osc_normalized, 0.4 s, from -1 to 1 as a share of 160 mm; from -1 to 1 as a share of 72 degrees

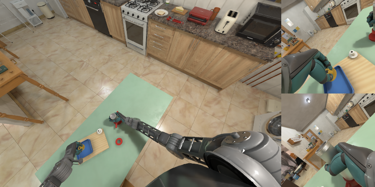R 479 112 920, 19 96 -20, 98 -19 0, 0, tips 16 41 121, 21 59 122, 4 50 123, -13 57 119. L 398 386 925, 0 1 -100, -100 2 0, 14, tips 15 -31 124, 24 -56 125, 6 -63 125, -10 -42 56. Base. Camera 214 -32 1740, 38 -23 -90, -51 -86 0

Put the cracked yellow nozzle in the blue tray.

[0.000, 0.000, 0.000, 0.000, 0.000, 0.000, 1.00, 0.000, 0.000, 0.000, 0.000, 0.000, 0.000, 0.000, 0.000, 0.000, 0.000, 0.000, 0.000, -0.039, 0.143, -0.094, 0.004, -0.003, 0.058, 0.99, 0.005, -0.006, -0.006, 0.000, 0.000, 0.000, 0.000, 0.000, 0.000, 0.000, -0.006, 0.000, 0.000, 0.000, 0.000]
